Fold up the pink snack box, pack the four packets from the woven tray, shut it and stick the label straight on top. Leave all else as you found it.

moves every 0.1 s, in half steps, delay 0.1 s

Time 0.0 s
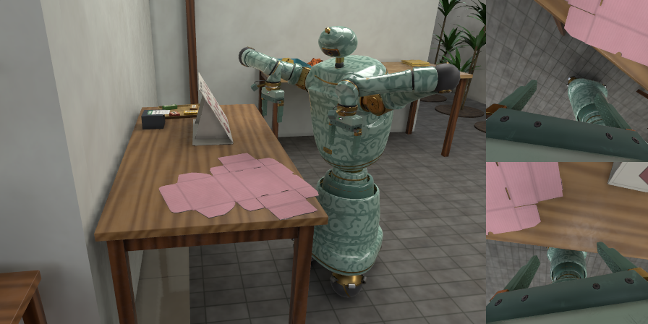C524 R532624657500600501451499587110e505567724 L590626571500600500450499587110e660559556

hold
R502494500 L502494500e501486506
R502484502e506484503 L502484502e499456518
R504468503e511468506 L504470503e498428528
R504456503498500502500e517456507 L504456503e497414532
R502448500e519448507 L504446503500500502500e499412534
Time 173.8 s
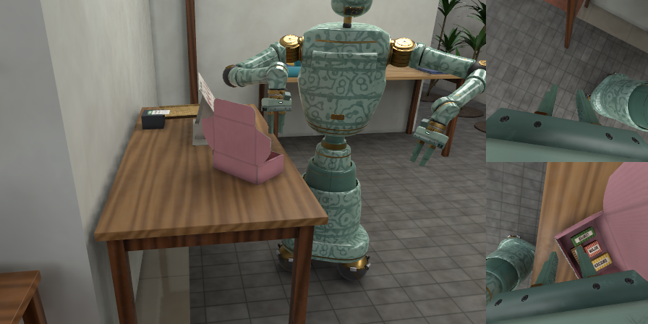C524 R532621598499598481419488443036e489579665 L664643580462591482462502592035e735568635

R502500502
hold
hold
B502501493
B506502482
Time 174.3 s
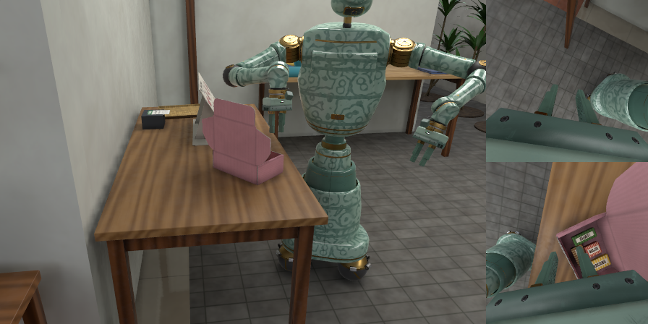C524 R533621598499598482420488441036e489579665 L664643580462591482462502593035e735568635

B511503468
B515503456
B518504445
B521505436
B524506429
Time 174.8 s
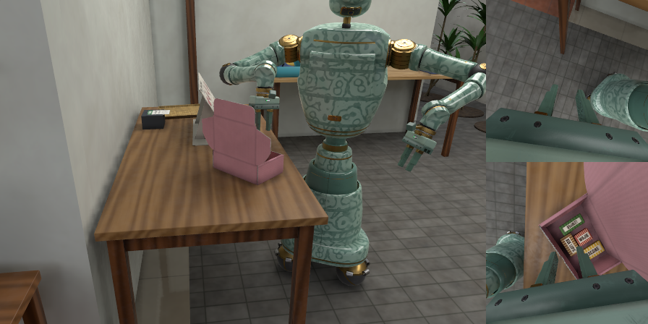C524 R518621605496598482412488454036e485579675 L645643567460591488476502597035e725568614

B526506424
B526506421
L500498502 B526505420
B526505423
B525505428
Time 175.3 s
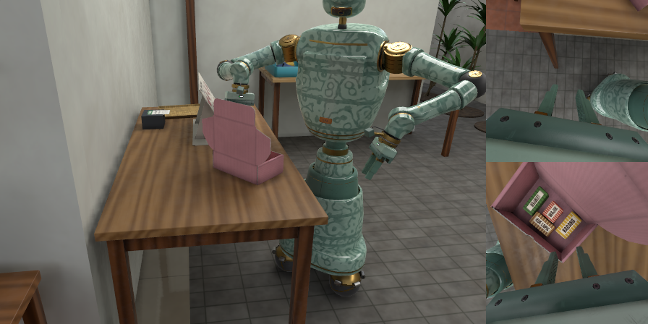C524 R492621622492598484403488480036e481579698 L604643550458591500504502600035e695568574

B522505434
B519505443
B515504453
B511503465
B507502478
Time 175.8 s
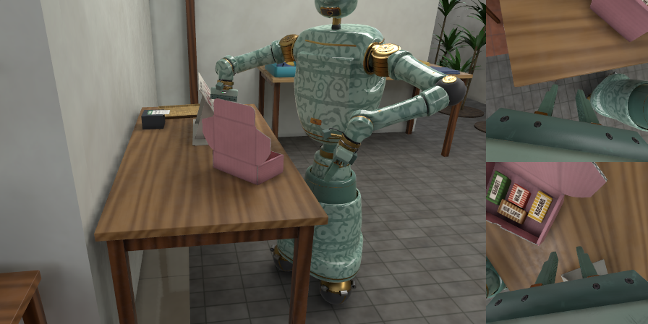C524 R477621639488598486401488501036e482579718 L571643546459591508525502597035e663568549

hold
hold
hold
hold
hold
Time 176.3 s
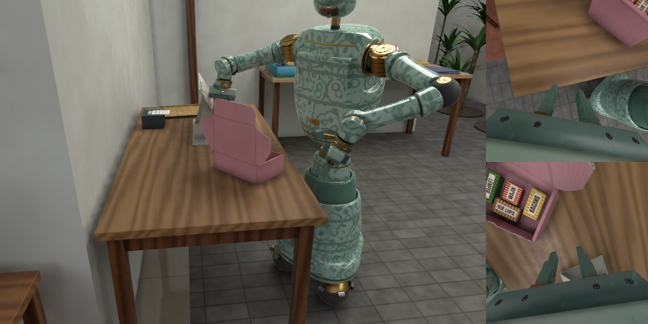C524 R475621642488598486401488503036e482579721 L567643546459591509527502596035e657568545

R513460466502488498500 L460464512500512498500
R526422431504476499500 L418428522501526496500
R529400413506468499500 L397410525499532496500
R527400415509464497500 L397410527499532496500
R524396419509458497500 L399408529501530496500
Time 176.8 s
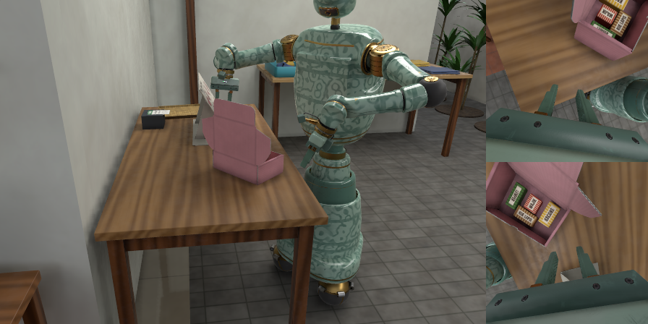C524 R480605628491599488402490486036e480572707 L551629550463592516544502590035e645567542

R522398420509452497500 L399410529501530496500
R517410416510446498500e529438389 L399412529501532496500
R514426407512442498500e546450380 L405416526498530498500
R514462395512440498500e566466370 L441446517498518500500
R514492393510444498500e581476375 L481480507500506500500
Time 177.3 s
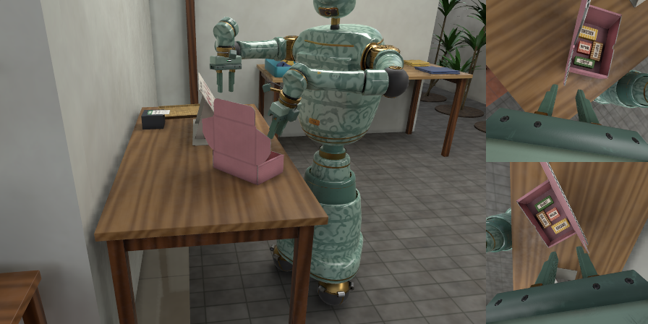C524 R484583605499600496419497442036e485554678 L525606558472593525566500575035e615560542

R513506429506464499500e560490420 L502498500
Re522496473
hold
hold
hold
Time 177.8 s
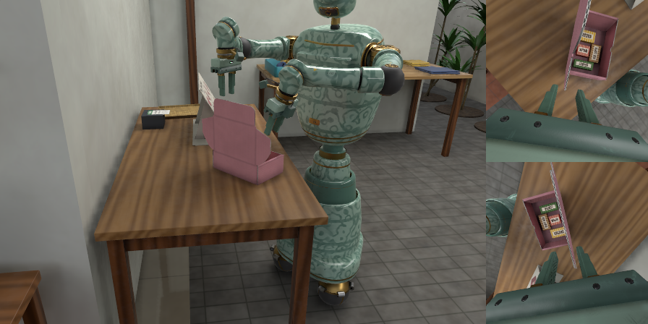C524 R485583594500600500433500426036e497550661 L525605558472593525567500574035e612558543

hold
hold
R500498502
R500502500 L500502502
R500520498500498500500 L493516505
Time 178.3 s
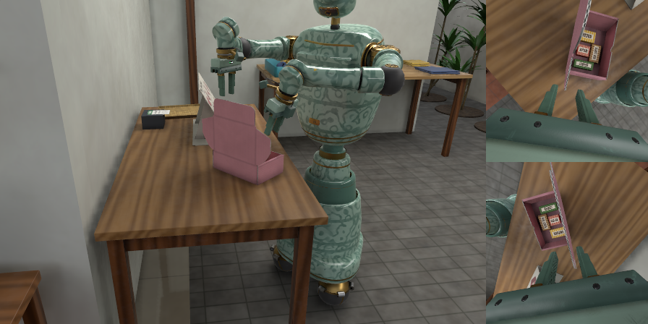C524 R486583593500600500433500426036e497550661 L525605558472593525567500574035e612558543

R499538496500498500504 L489530508500498500500
R497548495 L484538512500498498500
R497546493500498500500 L484536510
R499530496 L491524507
hold
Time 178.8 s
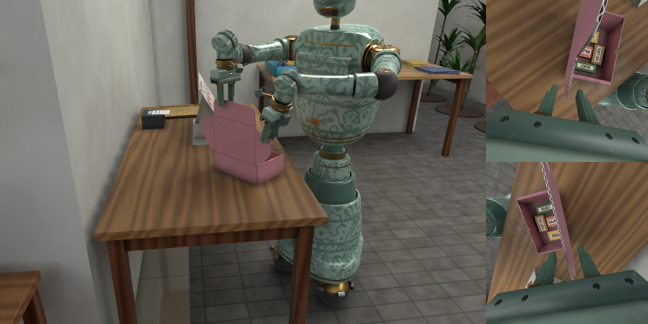C524 R485593592500600500434501425040e497557661 L521614560473593525566499575035e609562544

hold
R502498502
R502500502498500500460 L500498500500498500465
hold
hold
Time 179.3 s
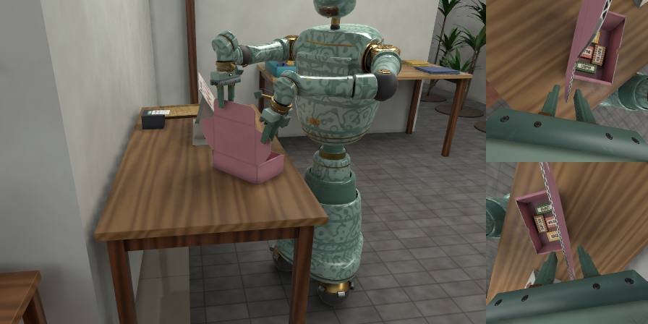C524 R485594592500600500434500425024e497558661 L521614560473593525566499575013e608563545

hold
R500498500
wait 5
R502496500
hold
hold
hold
R505500505483500516500
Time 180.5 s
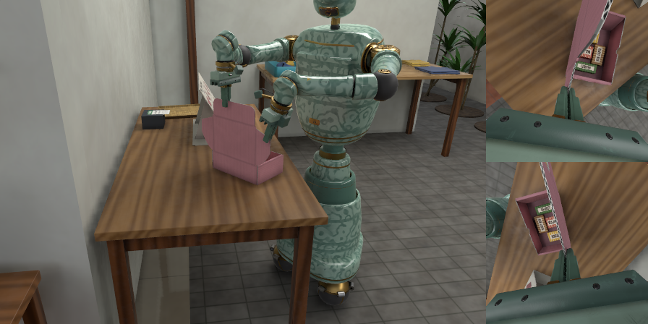C524 R485594592500600500434500425002e497558661 L521614560473593525566499575002e608563545

R510500512467500530500
R513504520458502538500
R513506520456502540500e469570574
R514510516453500544500
R514510516453500546500
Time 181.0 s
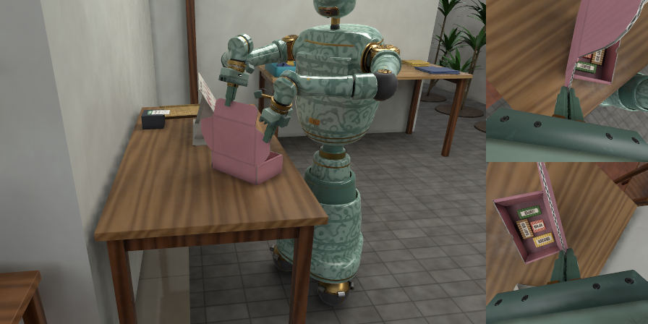C524 R487594595476593473438464430002e488569676 L521614560473593525566499575002e608563545

R512514516451502545500
R510516514451502543500
R506518511451502543500
R505518509451502543500
R503520509451502543500
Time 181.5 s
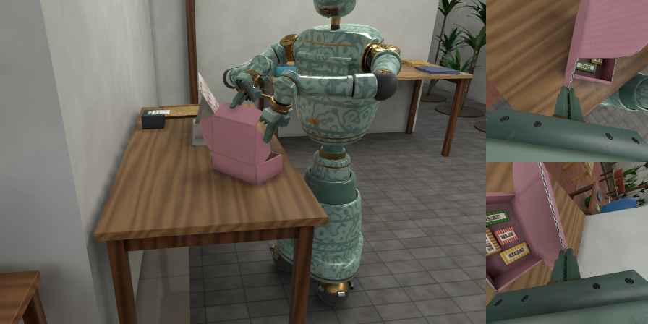C524 R491598598447558438462418456003e488588693 L521614560473593524565500576002e608562545

R503520507451504543500e516544545
R501508504474502522500
R498490500512502490510
R493476493540502465506
R493478491549500457510
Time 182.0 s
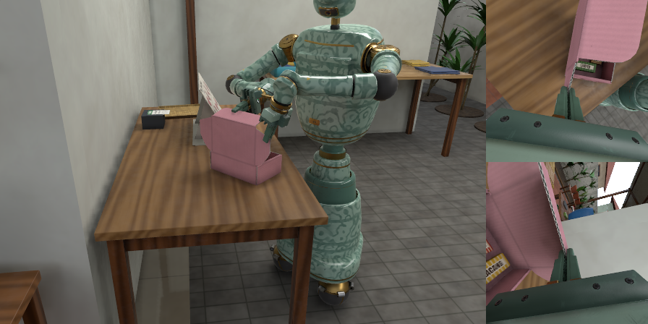C524 R492601599437529428481404478013e490596701 L521614560473593524566499575002e608563545

R491480495549500457500e486446441
R486478502547500458520
R468476524540498465500
R446476553530498474500
R422482575519500481500
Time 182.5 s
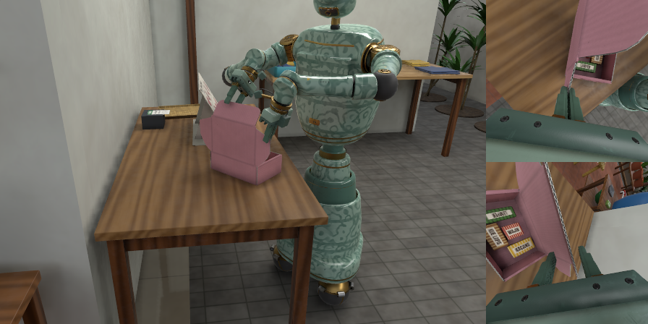C524 R487595600456574450451433444044e487583689 L521614560473593525566499575002e608563545

R409490581515500484497
R418508563514496472500
R439526531515492454500
R459538506517490442500e502492476
R468540495519490438495e506488446
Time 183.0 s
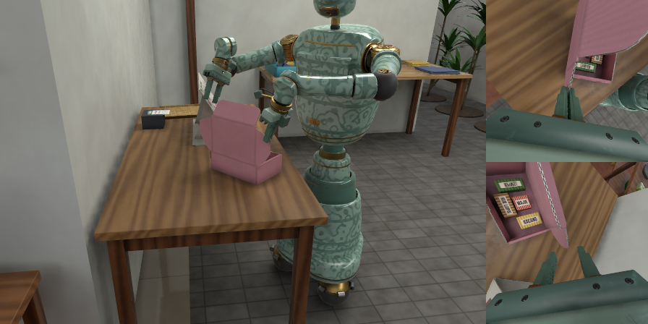C524 R467596615478590462439457433041e482576702 L521614560473593525566499575002e608563545

R477544491519490440500
R481548489516492446500
R494556487510494461500
R510564485505498482500
R516552490
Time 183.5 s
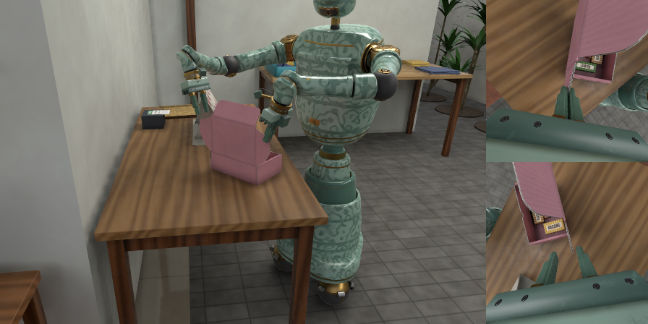C524 R461608613528593476434500425036e485573686 L521614560473593525566499575002e608563545

R509524497500502502464
hold
hold
R502500500
hold
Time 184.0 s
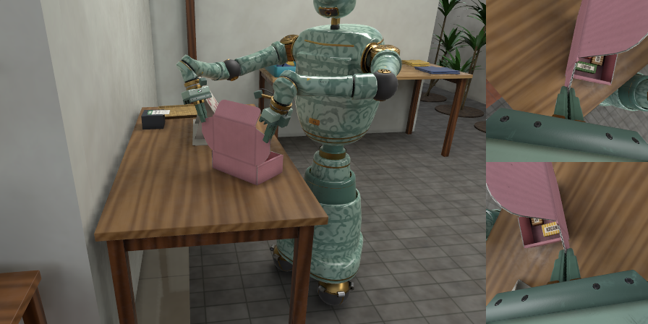C524 R463615612529593476434501425002e486576685 L521614560473593525566499575002e608563545

hold
R507500505500526502507 L506498511500476502507
R514500512500550502500 L511498520497450504500e534482489
R524502518497562504500 L514498528497436506500
R526502516496564501500 L512498530497436506500
R528502512494564501500 L508500529499436506500
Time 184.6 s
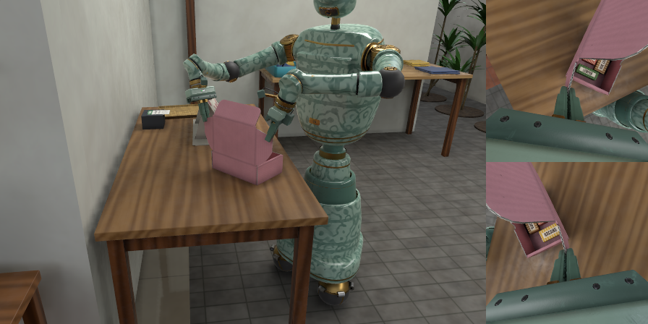C524 R465615613519593468415499447003e484580695 L523614563465593514541501591003e613560543

R529504510494564501500 L505500531499436508500
R531504509494564501500 L503500533497438508500
R531506507492564501500 L501500535497438510500
R532506505490562501500 L499502534496438512500
R532508503488562500500e508522513 L497504534496438514500
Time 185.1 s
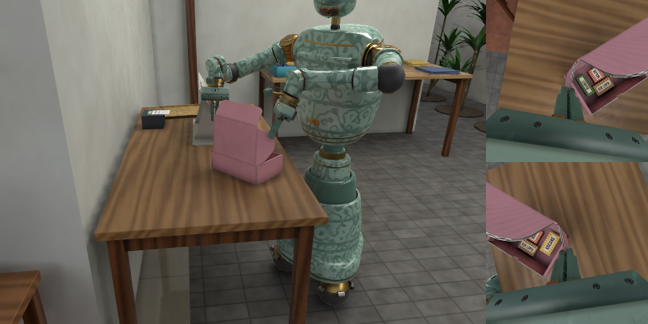C524 R473615616494591458400495502003e484584709 L525615571459590489484504599003e611556543

R532510501486562502500 L495506534496438514500
R532512501483560504500 L495506534496440516500
R532516503479558505500 L495510534493442521500
R532522505473554506500 L499516536488446527500e425498541
R533534511466544511500 L506526539483456532500e424512549
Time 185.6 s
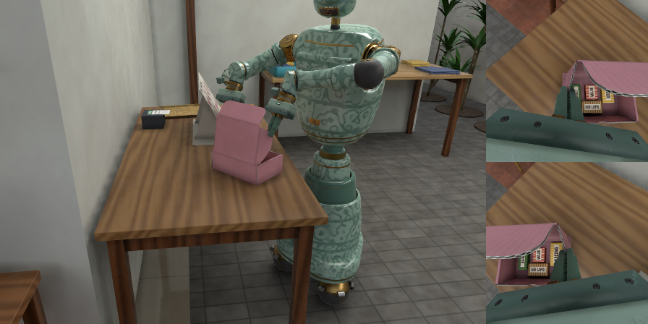C524 R481617617467583455416497555003e486590711 L525617579460583462434502575003e596555550

R530542519465532515500 L512534538479470533500e432528550
R521546521471516516507 L513538532479486529500e458554536
R513542518477504517500 L513536522481498521500e506620515
R510540518481498517500 L514534516481504517500e540654506
R510536516485496516523 L517530511483504516500e547636511
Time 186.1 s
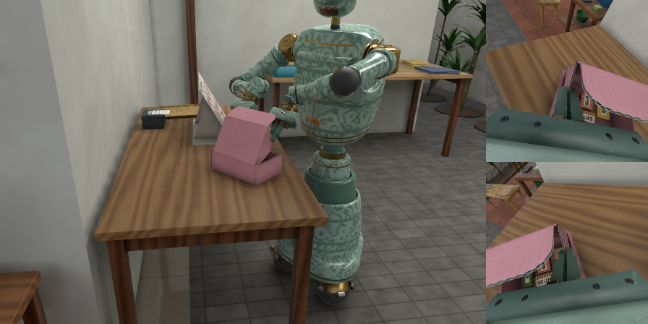C524 R488625621447563443431506572003e495602720 L527625587452563439419495559003e584568559

R505524509490498511500 L509518505490502511500e529574510
L506508503
hold
R505496507504498499500
R524480530513494492500
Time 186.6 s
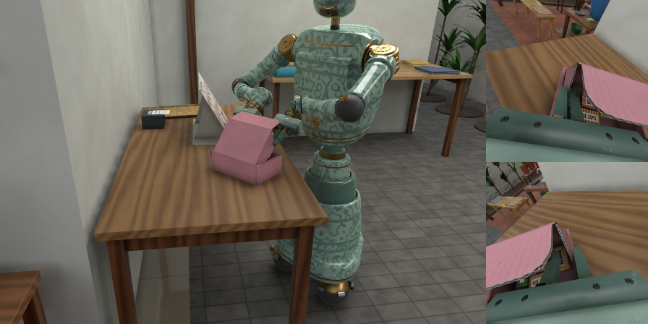C524 R490630623443554438429506570026e497604725 L529629589446554436421494561003e590586561

R533466549526490488507
R504466557539476498500
R468472552545462507513
R450472547549456511500
R454470538547454511506
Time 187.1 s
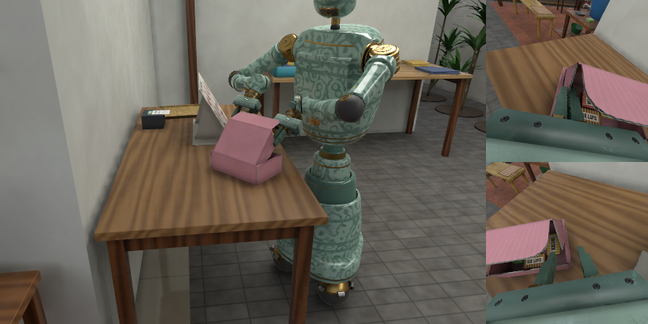C524 R491624634454570445418492557040e491594732 L529629588446554436421494561003e590586561

R467468517543450508500
R482464499540446504506
R492460489538442502500
R496460483536442501506
R497460481535442499500
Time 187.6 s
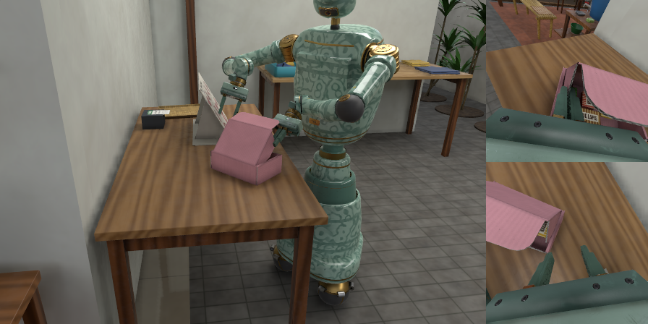C524 R483615638472586458404473508052e484579731 L529629589446554435421494561003e590586561

R497460481535442499506
R497458481535442499500
R499458482534442501506
R503460478534444501500
R515464468532448501500
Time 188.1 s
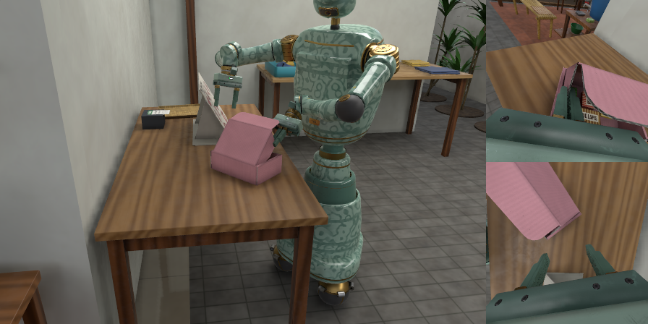C524 R482605633490597477415480451070e479569715 L529629589446554435421494561003e590586561

R547476444524460500500
R580490423514476500500
R600502414506490501500
R600510416502496500503
R585528430500500500500e535516414
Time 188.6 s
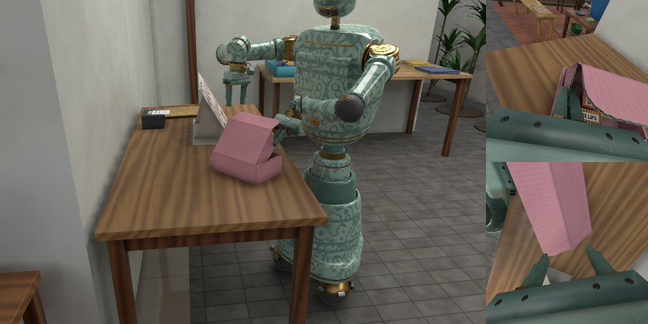C524 R496600617494600494435492425070e481560689 L529629589446554435421494561003e590586561

R564538449 L500500500500500500523
R534530473
hold
hold
L505494507502500498500
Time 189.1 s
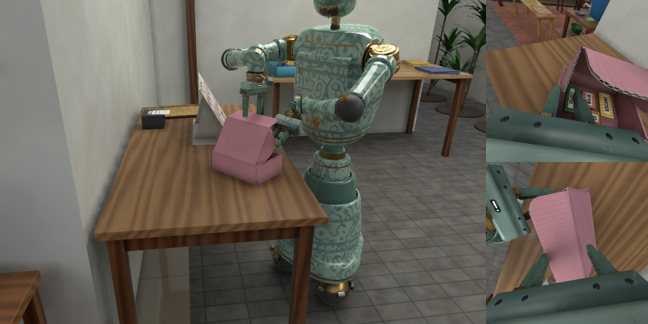C524 R509606606494600494435492424073e487563676 L529630589446554435421494561026e590586561

L526480528512504490500e524536504
L549468536521508479500e553560498
L572474493534520475500e604522453
L579486445542530476500e657464410
L558492424545542482500e689444415
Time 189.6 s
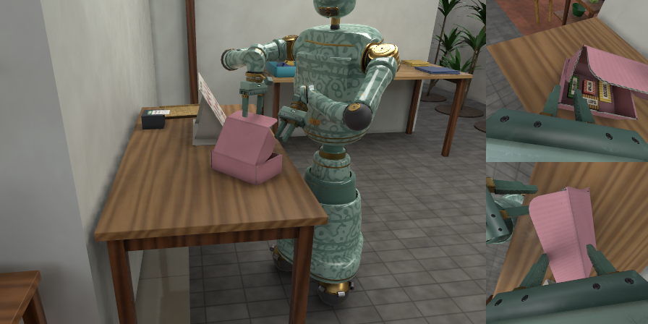C524 R509606606494600494435492425073e487564676 L538625592450569448425494565026e601592557

L525496427542548490500e676442445
L484500433536554499500e630448471
L453502434533558507500e577460487
L441502433533560511500e531478495
L442502431533558511500
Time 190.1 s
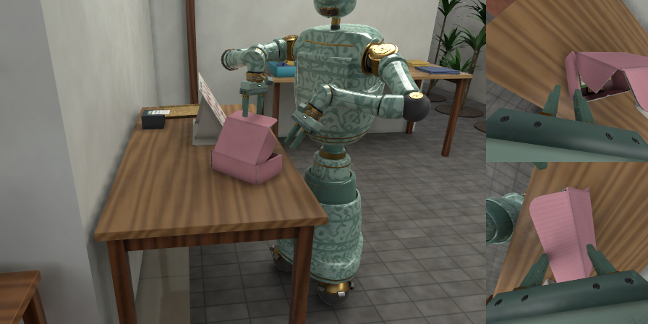C524 R509606606494600494435492425073e487564676 L541625574445583500457472586026e637579544

L442502431533556511500
L446498439531550511500
L469496467521532509500
L489496490
hold
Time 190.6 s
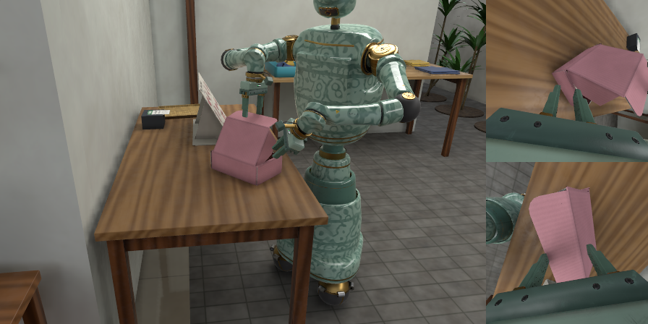C524 R509606606494600494435492425073e487563676 L528625559448572545500447585026e628580545

hold
hold
hold
hold
R500502500
hold
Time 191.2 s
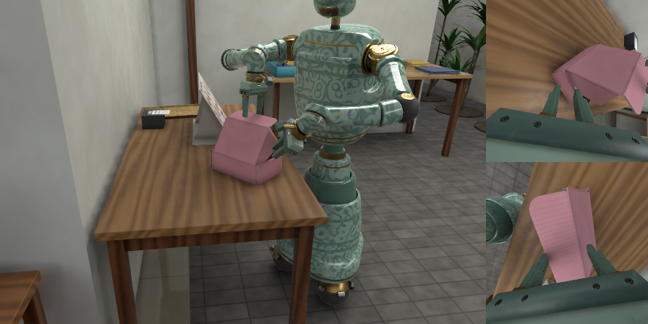C524 R509606606494600494435492425073e487564676 L528624559447572546501447585026e628581545

hold
R498500500 L494502501500500500489
R488500488 L456514508
R477500478498498500500 L415526514500498500488
R480502483 L392534518
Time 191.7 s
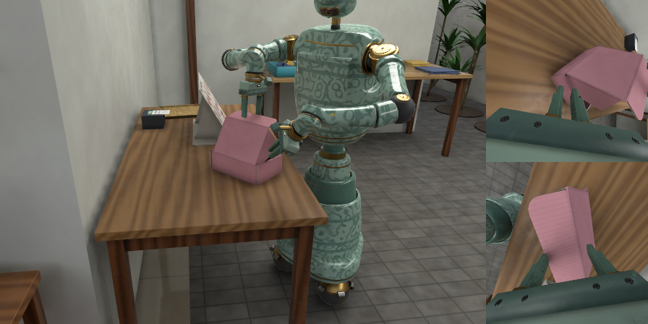C524 R508606604494600494435492424073e487564676 L522626560447572546501446584004e625582545

R493504495 L392536520498498500495
R507518507 L407540529
R514536514 L423546539
R514550514 L442552548
R509552507 L458552550
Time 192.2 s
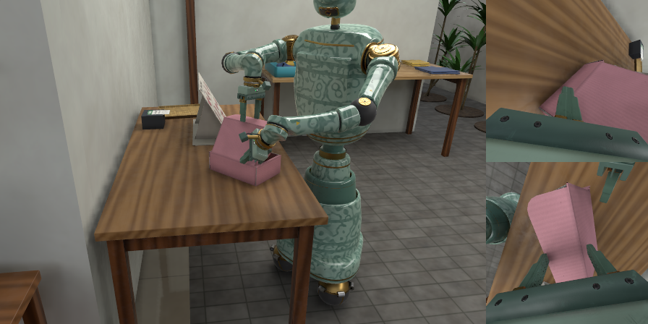C524 R507611605494600494436491424073e488567676 L498637567447572545500447585000e599587556

R504554503 L483540546
R498556498 L500522538
R495556495 L507508521
R493556493
R493554493493500505500e513548508
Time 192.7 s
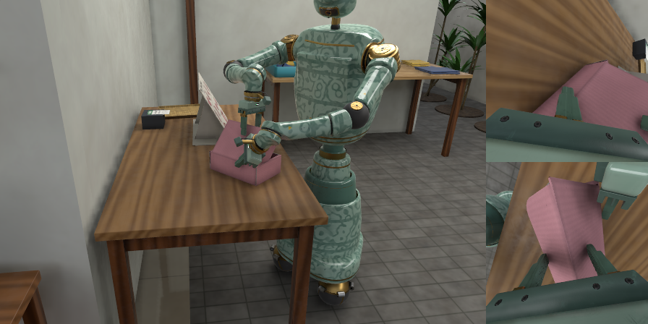C524 R508625605495600494436492424074e489576677 L495644575446572544499447585000e595591561

R496552497488500512497
R503546507477500521500
R508538513468502528496
R508524513475502519500
R505508507489500506500
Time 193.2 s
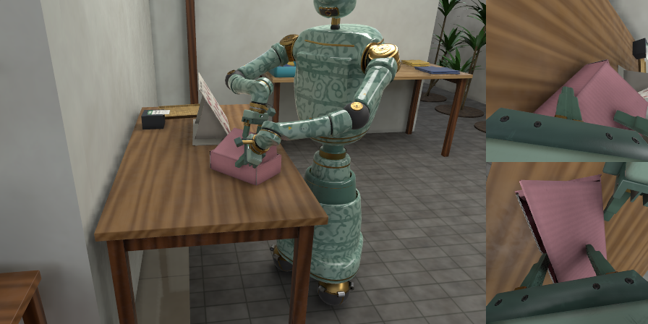C524 R508636606479595476439468427071e491588684 L495644576447572544499447585000e595592561

hold
hold
L500500500
R500500500500500500503
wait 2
R502508502516500488500
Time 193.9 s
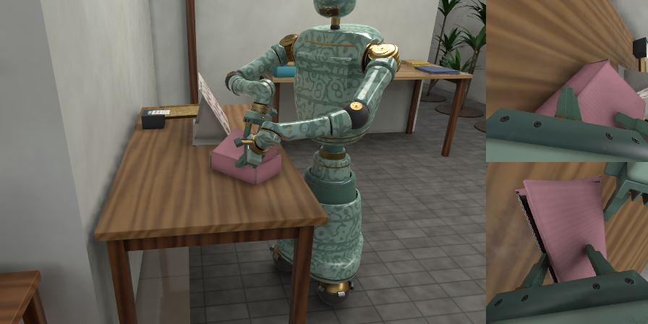C524 R509637606479594474439466428070e491590686 L495645576447572545499447585000e595592561

R505512505530500476504
R509512507537500469500
R512512512535500469514
R511516510530500474500
R505518505523500481500
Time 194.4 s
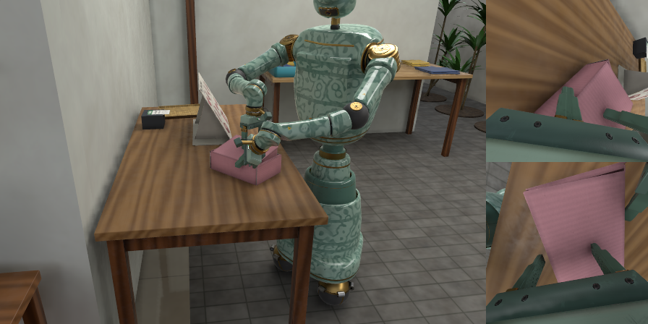C524 R510639608499600499436498424089e492586680 L495645576447572544499447585000e595592561

R504514503514500490500
R502506500505500495500
hold
hold
hold
R502472502 L511472483
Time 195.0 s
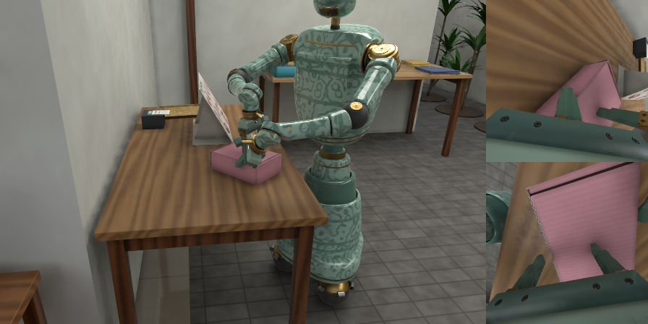C524 R510641608505600506436508424088e494585676 L495645576447572545499447585000e595592561

R502440502500502500497 L521442469
R500426500499516506500 L532418458502498500500e539456455
R500436498496532514500 L538412459
R496460499495544518500 L534410450500500500500
R496484499493550519495e494478497 L524418445
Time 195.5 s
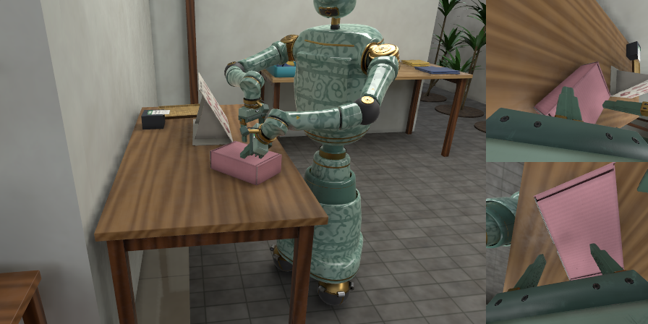C524 R510629608501600505427504432085e490576675 L501630569446572544499447585000e602584553

R496496499493552521500e499486494 L514448462
R496498499493550521500
R498498500496532514500
hold
R500500502500502500500
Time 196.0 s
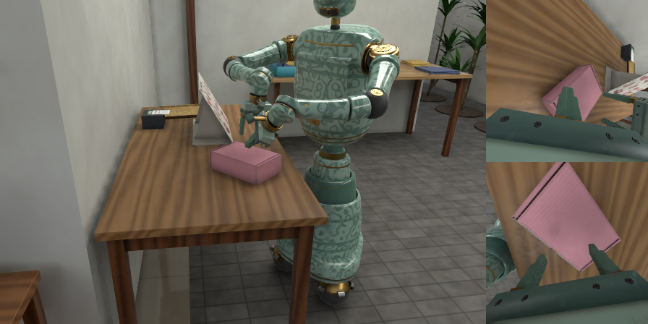C524 R509626608485599501407487467080e490571674 L504619561447572545499447585000e605579549

hold
hold
B498497501
B495492504
B490487507
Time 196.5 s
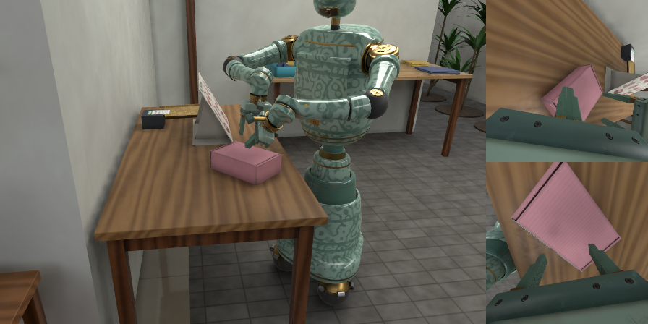C524 R509626608485599502406487468080e490571674 L504619561447572545499447585000e605579550

L501496504 B486481510
L502496502 B483476513
B480470516
B477466518
B474462520
